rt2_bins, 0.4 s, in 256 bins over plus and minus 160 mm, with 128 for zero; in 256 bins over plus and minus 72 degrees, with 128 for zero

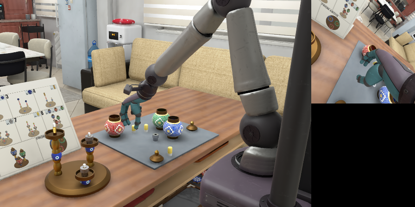R 556 -9 120, -1 0 -100, 100 -9 -1, 37, tips 14 21 124, 24 73 125, 6 73 125, -10 40 66, -21 39 60. Base. Camera -220 772 566, 61 -73 -31, -76 -65 2

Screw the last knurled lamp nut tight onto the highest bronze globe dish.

0 126 87 114 128 128 150 157 128 128 128 128 128 128 128 128 128 128 128 128 128 128 128 128 128 128
